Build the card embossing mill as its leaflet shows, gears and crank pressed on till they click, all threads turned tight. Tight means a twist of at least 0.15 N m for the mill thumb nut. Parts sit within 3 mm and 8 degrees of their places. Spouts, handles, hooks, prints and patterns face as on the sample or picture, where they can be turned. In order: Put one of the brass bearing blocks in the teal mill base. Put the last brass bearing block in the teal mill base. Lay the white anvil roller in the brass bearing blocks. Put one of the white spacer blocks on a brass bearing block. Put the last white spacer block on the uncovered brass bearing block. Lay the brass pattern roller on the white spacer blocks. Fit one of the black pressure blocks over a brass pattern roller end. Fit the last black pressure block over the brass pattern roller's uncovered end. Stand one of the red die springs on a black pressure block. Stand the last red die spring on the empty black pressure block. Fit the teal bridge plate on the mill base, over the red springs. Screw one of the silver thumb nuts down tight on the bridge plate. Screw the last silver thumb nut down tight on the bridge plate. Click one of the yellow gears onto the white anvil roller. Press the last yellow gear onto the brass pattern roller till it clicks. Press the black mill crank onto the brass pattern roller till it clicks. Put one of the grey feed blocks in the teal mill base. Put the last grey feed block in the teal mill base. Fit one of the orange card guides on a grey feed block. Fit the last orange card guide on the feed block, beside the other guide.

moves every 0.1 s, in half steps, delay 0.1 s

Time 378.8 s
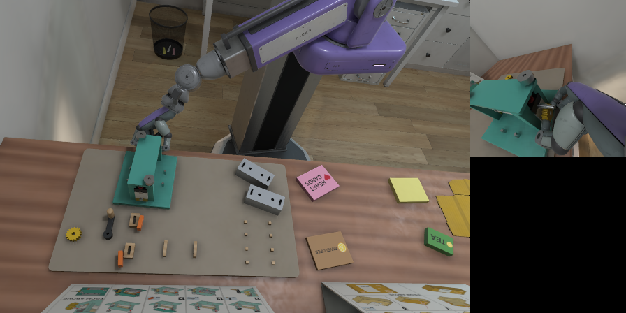C554 R481686373516559421404527500005t518529604i518566605m507533570r492528564l483531556e522640423

R502500499
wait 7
Rt502510496i502489495
Rt501505498i501495498r500500499
Rt499500500i500501500r499500500l499500500
Rt500499500r499500500l499500500
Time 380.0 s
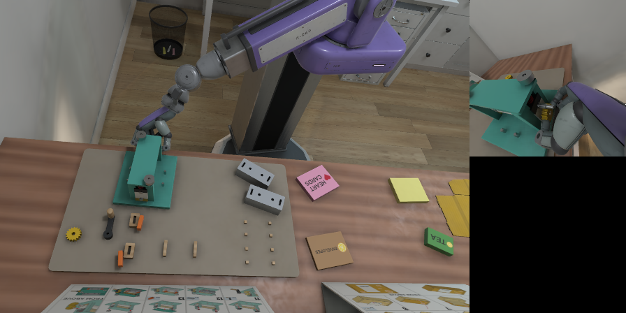C554 R481686373516559421404527500005t518529604i518566605m507533570r492528564l483531556e522640423

Rr500500499l501500500
Rt500498500i500501500r501500500l501500500
R500498500t500498500
Rt499494502i499505500m500500502r500500501l500500502
Rt499491502i499508500m500501508r500500505l500499505
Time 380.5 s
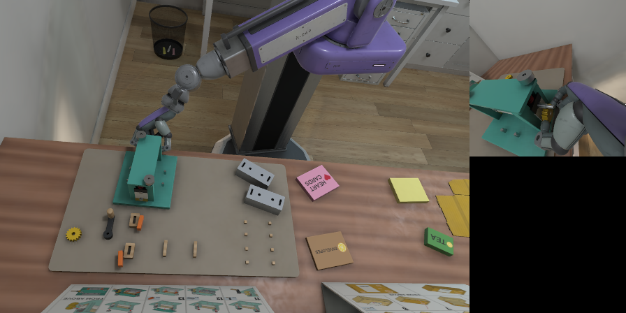C554 R481686373517559421404527500010t517526604i517570605m507533570r492528565l483531556e522640423

Rt499494501m500501511r499502509l500501507
Rm500502511l500501510
Ri500501500m499503509r499501504
Rm499503506r500501503l500500505
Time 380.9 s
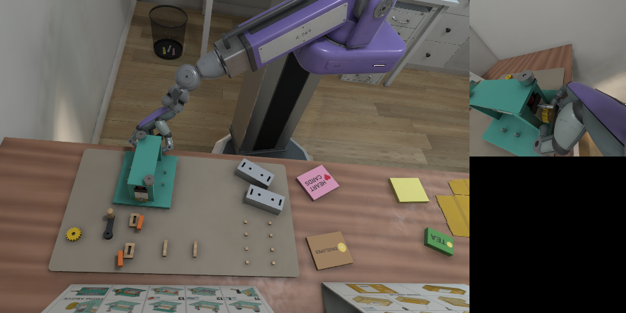C554 R481686373517559421404527500020t517520605i517576605m507534582r492530574l482531566e522640423

R501494511m499502504r500501503l500500504
R499486529r500501503l500501502
R495458531l500501502
R489422514m500500501l500501502
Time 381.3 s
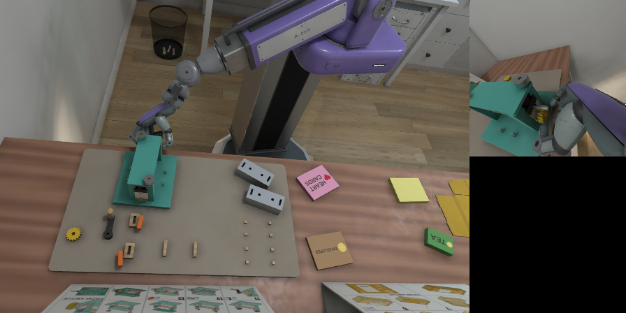C554 R481682377517559421404527500021t517520605i517577605m506536586r492531577l482532568e522637427

R487398500l500501502
R486394494
R486410494
R490434494
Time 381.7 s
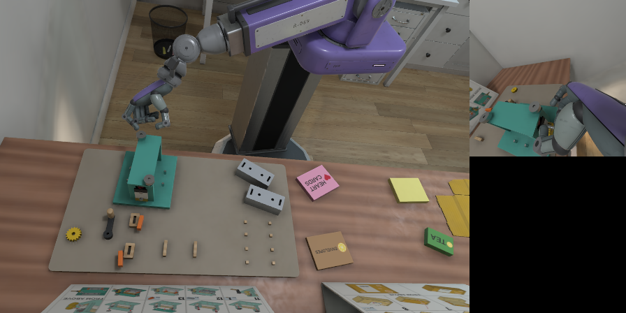C554 R478662377517560421404527500021t517520605i517577605m506536587r492531578l482532570e520621427

R494462496
R499484498
hold
hold
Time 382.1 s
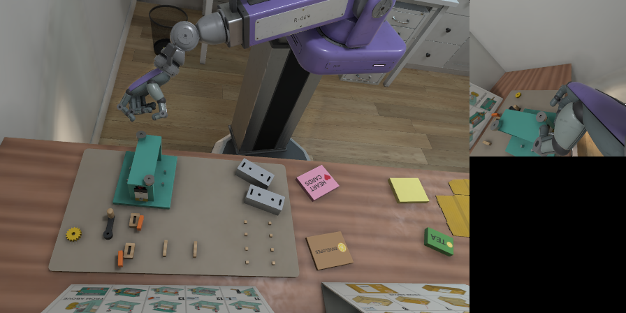C554 R477657377517559421404527500021t517520605i517577605m506536587r492531578l482532570e519617427

hold
hold
hold
R503498496
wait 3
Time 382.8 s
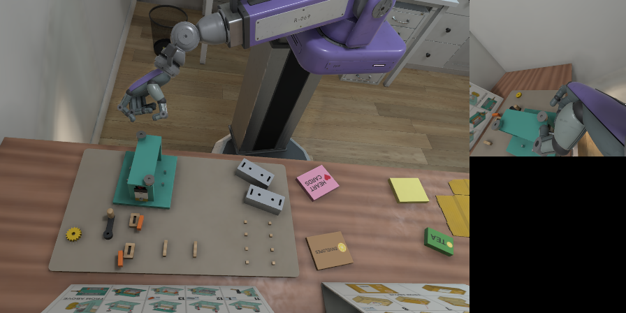C554 R477657376517559421404527500021t517520605i517577605m506536587r492531578l482532570e519617427

hold
Rt501497504i499504506
Rt503489511i498513512
Rt500479515i499522513
Rt497475512i500520508
Rt499481506i501512503
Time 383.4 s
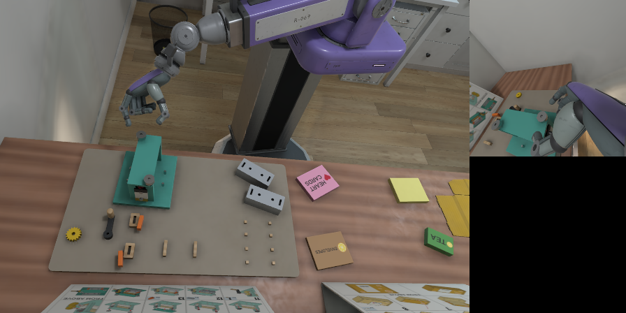C554 R477657376517559421404527500050t517501620i515597619m506536587r492531578l482532570e519617427

Rt500489502i500507500
hold
Rt500498500
R499500498500502500500t498503500i500499501
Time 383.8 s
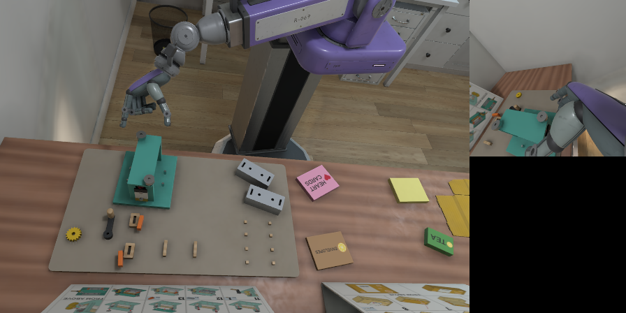C554 R477657376517559421404527500064t517491622i515603619m506536587r492531578l482532570e519617427

R496500491503510501500t498507500i500495502
R492500484508522503500t498510500i500492502
R489498477515534504500t499511500i500490503
R488498470518542505500t500511500i500490502
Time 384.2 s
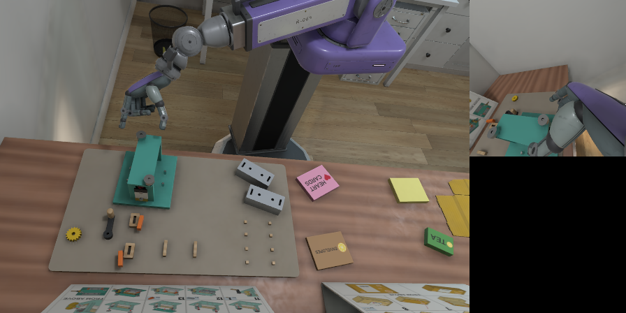C554 R475657374505564423404525515051t515500622i515596621m506536587r492531578l482532570e522615420

R496496469520550504500t500512500
R508496470521554503500t500510500i500493501
R525494479523554502500t500508500i500492501
R540496490523554502500t500505500i500490501
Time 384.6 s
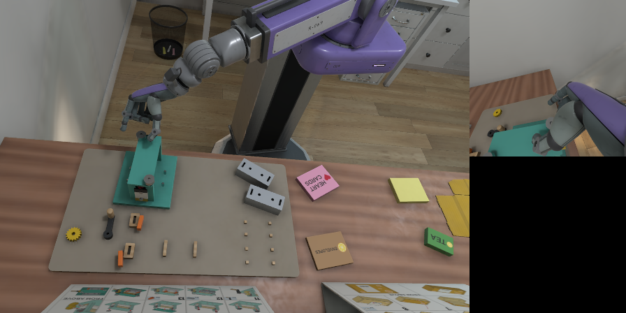C554 R475657368478574436416519551034t515512622i515586622m506536587r492531578l482532570e531612403

R554496507522556500500t500504500i500490501
R563496516523556498500t500504500
R562496519523556493500t500504500
R553500514522554491500t500506500i499499500
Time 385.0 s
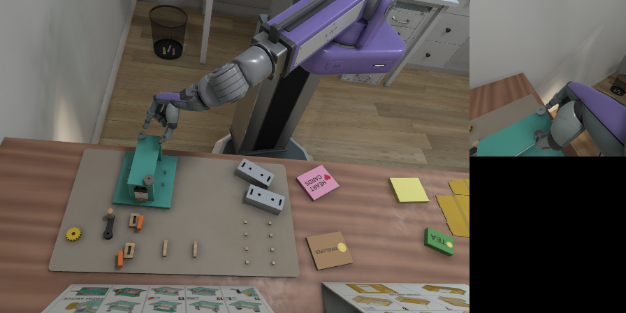C554 R486657372459583461442509581024t515517622i516577623m506536587r492531578l482532570e542611388

R542510504521554488500t500499500i499497500
R532526498519550489500t500500499i500497500
R521562497514536491500t500501500
R508594498508518494500t500503500
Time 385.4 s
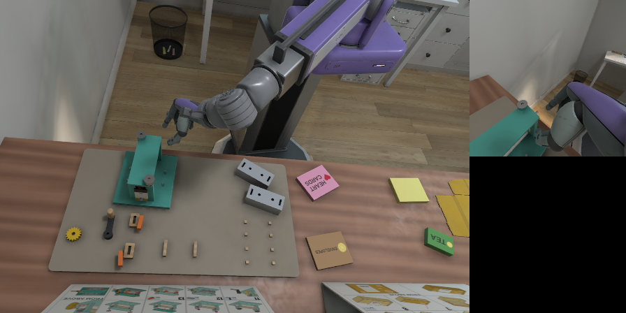C554 R492660373455588484470502595022t515518622i515574623m506536587r492531578l482532570e542612376

R491598500
R478582500501502497500
R471554500
R471530500
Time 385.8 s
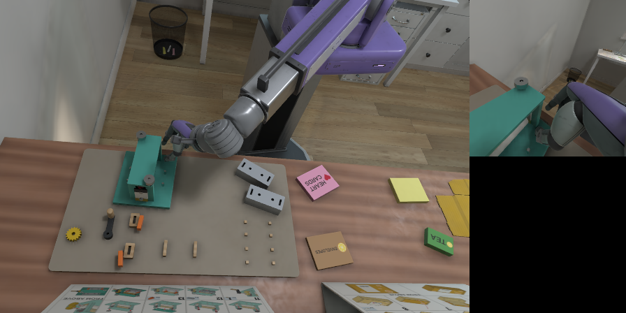C554 R490679373456589488475500597018t515521622i515574623m506536587r492531578l482532570e538627371

R482510500
hold
hold
hold
hold
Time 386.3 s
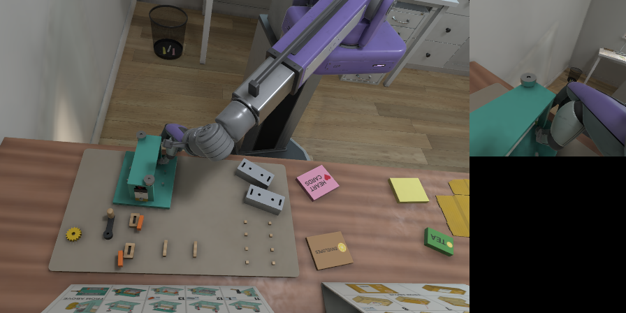C554 R487681373456589488475500597018t515521622i515574623m506536587r492531578l482532570e534631371

R500498500
R496498502
R493498503
R490498503
R489498501
hold
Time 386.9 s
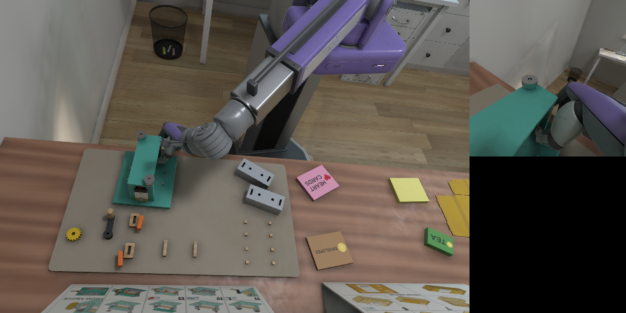C554 R485681373456589488475500597018t515521622i515574623m506536587r492531578l482532570e533631371

hold
Ri500498500
Rt500504500i500490499
Rt500505500i500490499
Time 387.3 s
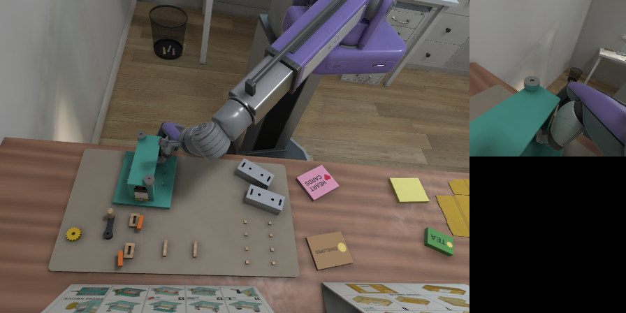C554 R484681373456589488475500597017t514522622i515571623m506536587r492531578l482532570e532631371

Ri500492499
Rt501505500i500501500
Rt501506500
hold
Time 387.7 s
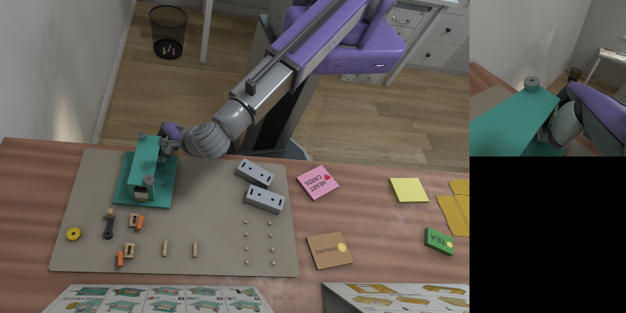C554 R484681373456589488475500597012t514525623i515567623m506536587r492531578l482532570e532631371

Rt501503499i500499500
Rt502514495i502486497m500499498r500499498l501500499
Rt504530487i505469490m501498496r500499496l501499497
Rt507543476i508456479m501498496l501499496
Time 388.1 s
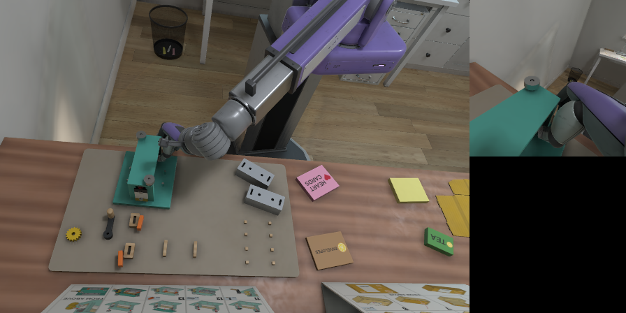C554 R485681373456589488475500597007t514528622i515565622m506535585r492531577l482532569e532631371

Rt507540478i508460481m501498496r500499496l502499496
Rt507543475i509458478m500498496r500499496l502500496
Rm500498496r500499496l502500496
Rm500499496r500499496l501499496
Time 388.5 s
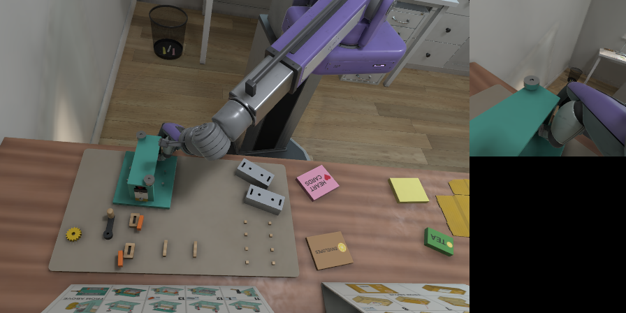C554 R485681373456589488475500597004t515530622i516564622m507533580r492530573l484531563e532631371

Rm500499496r500499496l500499496
Rm500499496r500499496l500499496
Rt506541476i508459479l500500498
Rt503522492i504479494m500500499r500500499l501500500
Rt500499500i500501500m500501502r500501502l500500502
hold
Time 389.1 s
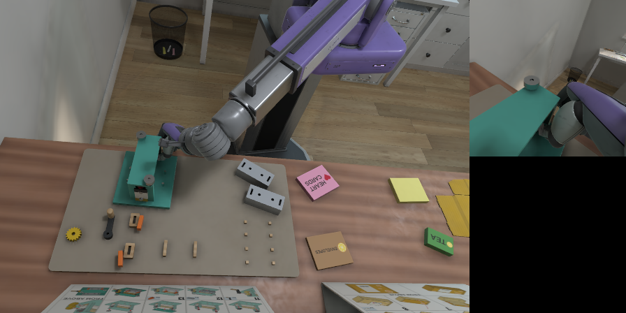C554 R485681373456589488475500597004t515529622i516565623m507532576r492529568l484530559e532631371

hold
Rt501500500i499500500
Ri500501500
Rt501496499i500505500m500500501r500500501l500500502
Rt501492499i500509500m500501503r500501503l500500504
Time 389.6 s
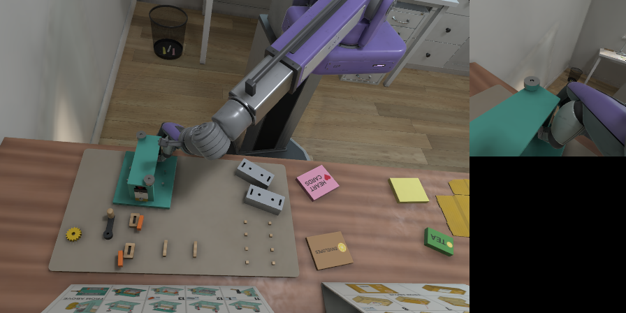C554 R484681373456589488475500597009t514526622i515567623m507533578r492529570l483530560e532631371

Rt502492499m499502505r500500504l499502507
Rt501495500m499503505r499501503
R513494500t501500501m499502504r499501503l500501504
R532486502t500502501i500499500m500501503r499501503l500501504
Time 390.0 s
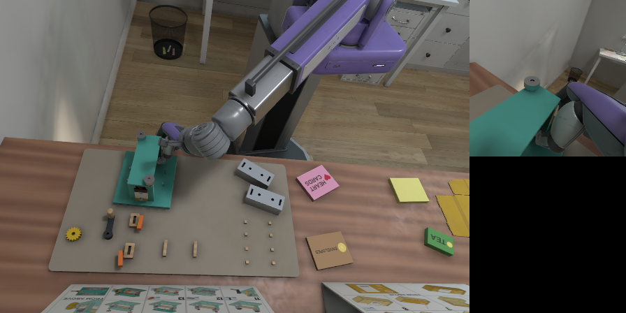C554 R485681373456589488475500597021t515519621i515575623m506535583r492530575l482532567e532631371

R541462502l500501502
R537430502t500502500i500498500m500501502l500501502
R521404499m500501502l500501502
R509390496
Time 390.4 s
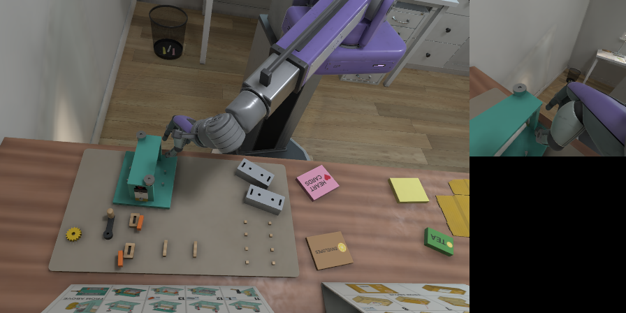C554 R492671373456589488475501597019t515521622i515574623m506536585r491531578l482532569e539624372

R490404474
R473434440
R463466414501500502500
R459486406
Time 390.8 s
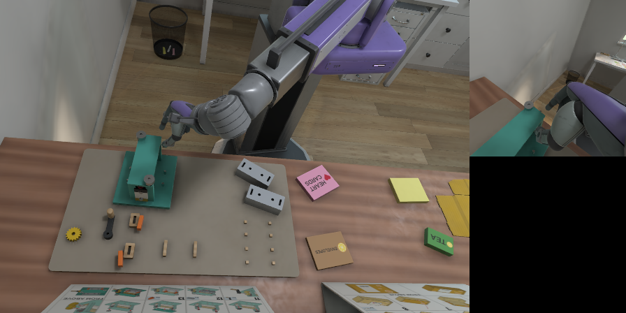C554 R488654363456589488475500597018t516522622i515574623m506536587r491531578l482532570e535608362

R466494421
R475498443
R487498468
hold
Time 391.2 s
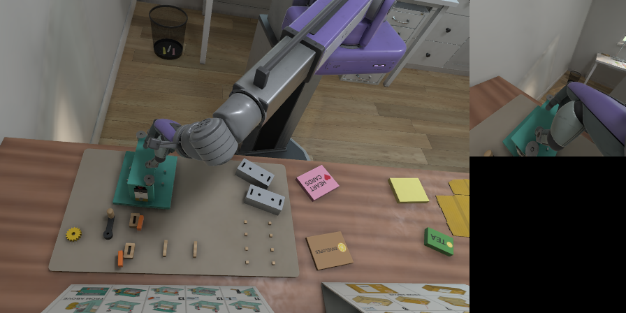C554 R482653350456589489475500597018t516521622i515574623m506536587r491531578l482532570e529608350

hold
R501500502
hold
hold
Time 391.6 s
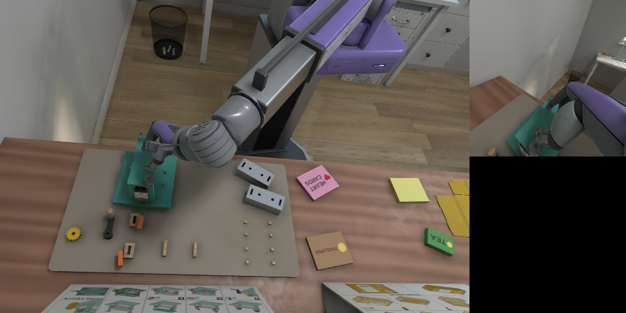C554 R482653349456589488475500597018t516522622i515574623m506536587r491531578l482532570e529608349

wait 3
Rt499496501i499505500
Rt499486502i499515499
Rt499476501i500524497
Rt500474499i501525496
Rt501480498
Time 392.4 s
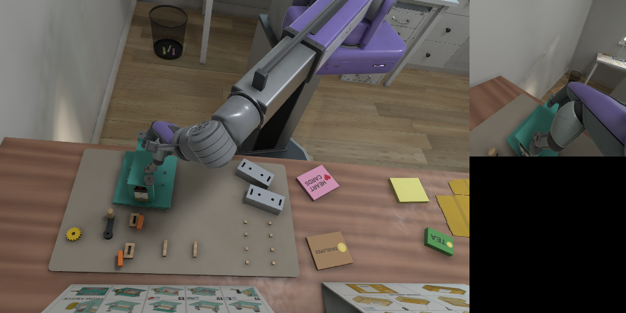C554 R482653349456589488475500597044t515505624i515591621m506536587r491531578l482532570e529608350

hold
hold
Rt500499500
B500499500
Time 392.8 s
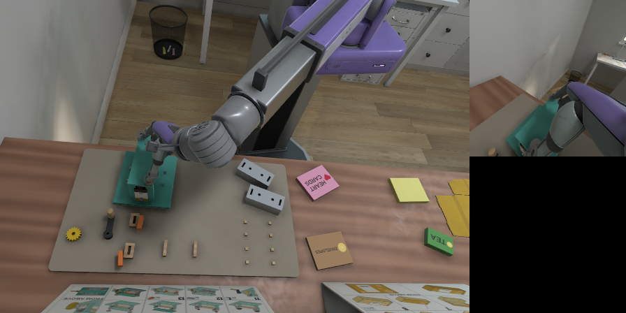C554 R482653349456589488475500597064t515490622i516603619m506536587r491531578l482532570e529608350

B497490500
B493476500
R495502503 B490463500
B488457500
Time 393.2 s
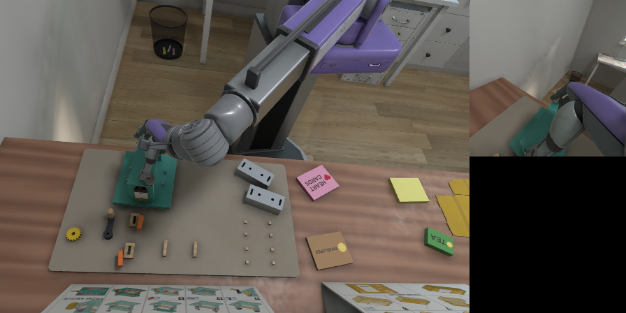C554 R474653350456589488475500597064t515490622i516603619m506536587r491531578l482532570e520608350

B488458500
B490466500
B495481500
hold
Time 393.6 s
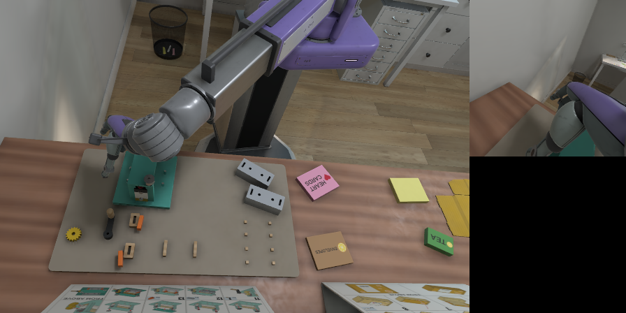C554 R458654351456589488475500597064t515490622i516603619m506536587r491531578l482532570e507608351

hold
hold
hold
hold
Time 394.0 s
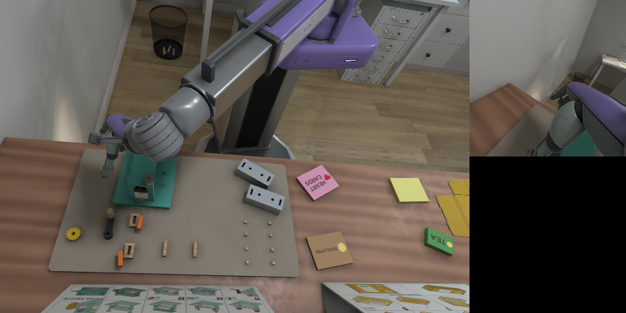C554 R459653351456589488475500597064t515490622i516603619m506536587r491531578l482532570e506608351

hold
hold
R497506493500498500500t500502500i500498501
R494514483500494500500t500506500i500495502
R490522474501490497500t500509500i500492502
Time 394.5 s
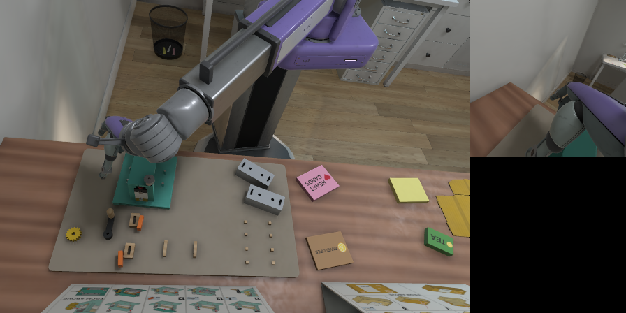C554 R458655349456589488473500596061t515492622i516602619m506536587r491531578l482532570e506609349

R487528468501488497500t500511500i500491503
R483534459501484497500t500510498i499491500
R480540454500482496500t500511492i499492497
R478544450500480496500t500511487i499491491
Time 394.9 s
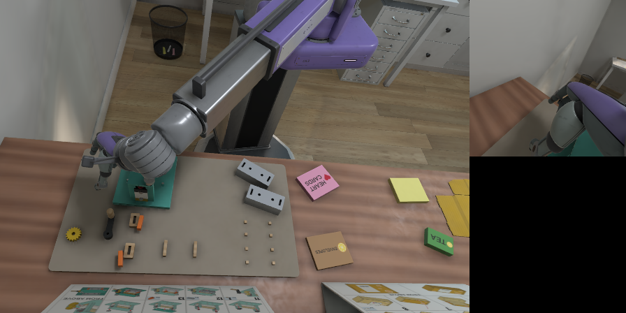C554 R455662341460590484463500593042t515506620i515590621m506536587r491531578l482532570e503615344

R478546449498480496500t500509487i500491487
R479546448501480497500i501490487
R479544448501480497500t501506495i501496493
R477544447501480497500i501496496
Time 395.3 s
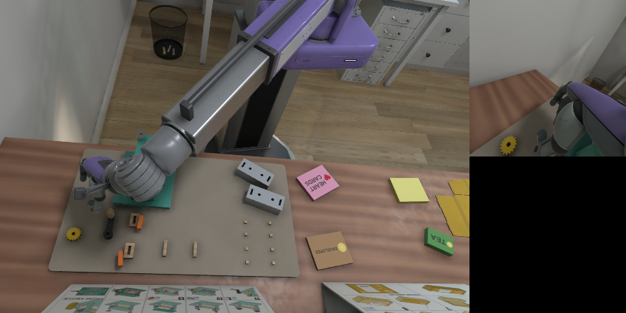C554 R450672329465591480450500587027t516515607i516579607m506536587r491531578l482532570e499623337

R478546449500480496500t500504499i500498500
R478544450500482496500t501512498i502488496m500498497r500499496l501499498
R480540454501482497500t500501499i500499499m500500501r500500499l500500501
R485536465499486498500t500499500m500500501
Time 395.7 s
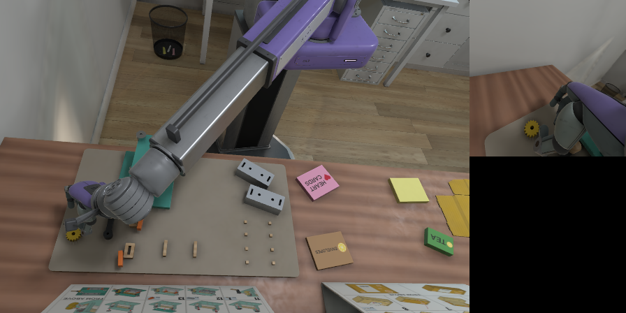C554 R446682319470593476439501579014t517524605i517572604m506535585r491531577l482532569e494631331

R491532478499490498500r500501501
R495526489
R498520496
R501512502
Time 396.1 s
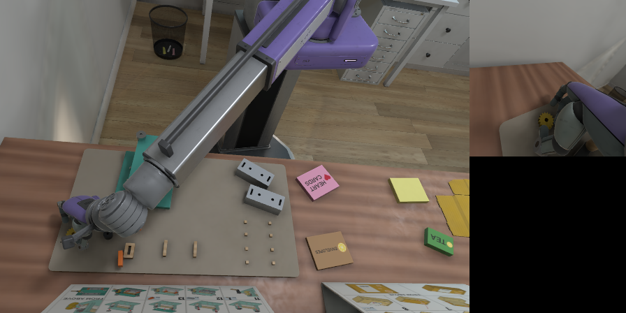C554 R444687315472593475436502577022t516520606i516577605m506536587r491532578l481532570e493635329

hold
hold
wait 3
R503496501
hold
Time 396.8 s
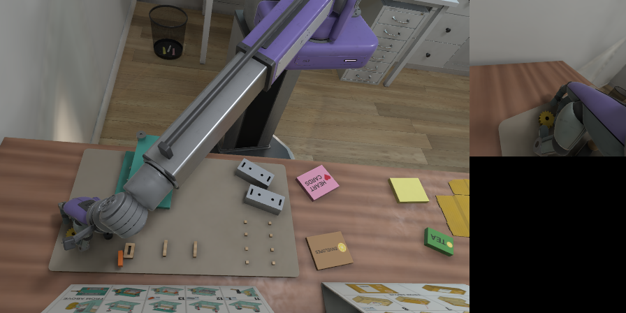C554 R444689315472593475436502577022t516520606i516577605m506536587r491532578l481532570e493637329

hold
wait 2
R500504500500498500500
R500508500
R501508502500498500500
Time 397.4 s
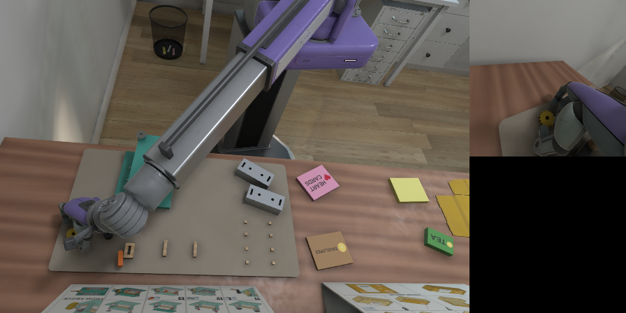C554 R444690315473593475435502576022t516520606i516577605m506536587r491532578l481532570e493637329

R501508502
R501508502
R502508499
R502508499
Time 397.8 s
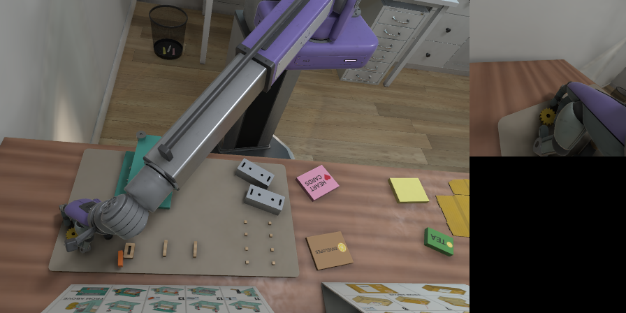C554 R444692315473593474435502576022t516520606i516577605m506536587r491532578l481532570e493639329

R501506502
R501498502
hold
hold
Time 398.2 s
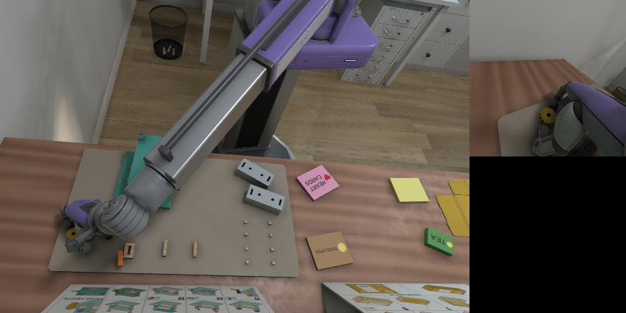C554 R444692315473593475435502576022t516519606i516577605m506536587r491532578l481532570e493639329

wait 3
Rt500502499i500497501
Rt501504498i501495500
Rt501504498
Rt501505499i501495500
Rt500505500i500495500
Rt500504500i500495500
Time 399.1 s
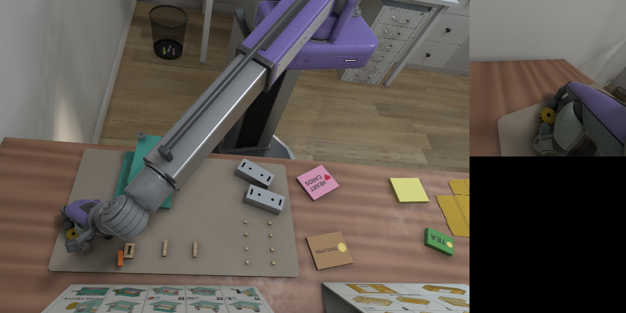C554 R444692315473593475435502576016t517523604i517572605m506536587r491532578l481532570e493639329

Ri500495500
Rt500502500i500495500
Rt500498499i500499499
Rt500503498i501494497m500499497r500499497l501500498
